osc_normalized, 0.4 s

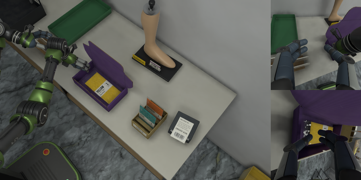R 644 108 102, 41 -51 -76, 31 -70 64, 15, tips 0 -17 146, 12 14 146, -12 15 146. L 584 291 225, 81 -22 -54, -23 -97 6, 44, tips 0 31 145, 12 -30 147, -12 -30 147. Base. Camera 379 -602 1267, 29 33 -90, 74 -67 0

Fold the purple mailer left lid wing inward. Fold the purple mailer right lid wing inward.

[0.039, -0.253, 0.189, 0.333, -0.088, 0.144, 0.76, 0.000, 0.000, 0.000, 0.000, 0.000, 0.000, 0.000, 0.000, 0.000, 0.185, -0.396, -0.154, 0.045, -0.065, -0.179, 0.29, 0.000, 0.000, 0.000, 0.000, 0.000, 0.000, 0.000, 0.000, 0.000, 0.000, 0.000, 0.000]
